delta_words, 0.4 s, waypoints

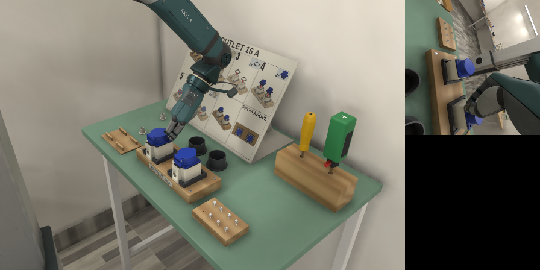R -72 512 799, -39 91 16, -39 -1 -92, 0, tips 15 41 124, 16 53 125, 6 44 74. Base. Camera 608, 0 54 84, 100 -1 0

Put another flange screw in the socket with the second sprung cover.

R left 2 down 1 away 1t500501500i500499499m500500499 B500500500
